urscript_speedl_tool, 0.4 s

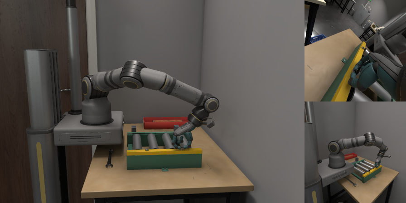R 120 391 921, 1 100 -1, -100 1 -3, 2, tips 14 27 90, 16 46 92, 6 38 52. Base. Camera 465, 0 21 98, 100 -1 0

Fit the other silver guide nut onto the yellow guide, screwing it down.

speedl(in_tool([-0.002, -0.004, -0.002, -0.02, 0.01, 1.87]), a=5)
rq_move(255)
set_thumb([-0.003, -0.019, 0.010])
set_index([-0.004, 0.016, 0.013])
set_middle([0.000, 0.000, 0.000])
set_base([0.000, 0.000, 0.000])
